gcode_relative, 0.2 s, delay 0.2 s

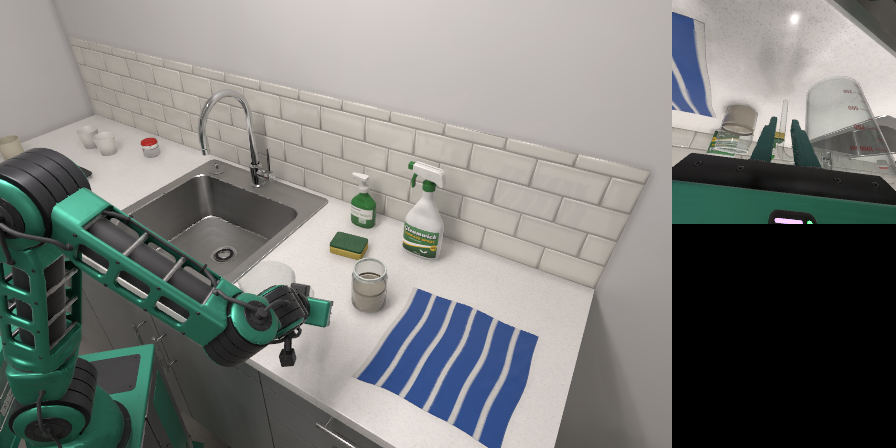R 760 45 989, 27 66 -70, -91 42 4, 26. Camera 689 -616 1713, 15 78 -60, 98 -20 -2

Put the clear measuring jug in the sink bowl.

G91 G1 X0.0 Y0.0 Z0.0 A0.0 B0.0 C0.0 S0.0
